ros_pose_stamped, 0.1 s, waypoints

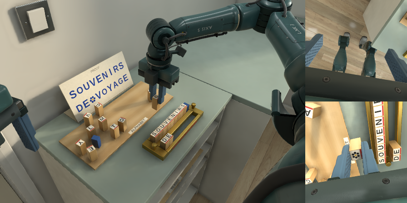R 408 -339 109, 0 0 -100, -97 24 0, 19. L 471 94 284, 0 0 -100, 0 -100 0, 110. Base. Camera 226 162 558, 27 -70 -66, -92 -39 3
right_pose: {position: {x: 0.4076, y: -0.3388, z: 0.1089}, orientation: {x: 0.617, y: -0.787, z: 0.000, w: 0.001}}
right_gripper: {position: 0.0192}
left_pose: {position: {x: 0.4712, y: 0.0940, z: 0.2836}, orientation: {x: 1.000, y: 0.000, z: -0.001, w: 0.000}}
left_gripper: {position: 0.1100}
base: {forward: 0.0000, left: 0.0000, turn_left: 0.000}

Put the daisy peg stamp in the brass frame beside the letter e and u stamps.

right_pose: {position: {x: 0.3641, y: -0.3076, z: 0.1067}, orientation: {x: 0.624, y: -0.781, z: -0.004, w: 0.003}}
right_gripper: {position: 0.0151}
left_pose: {position: {x: 0.4712, y: 0.0941, z: 0.2835}, orientation: {x: 1.000, y: 0.000, z: 0.000, w: 0.000}}
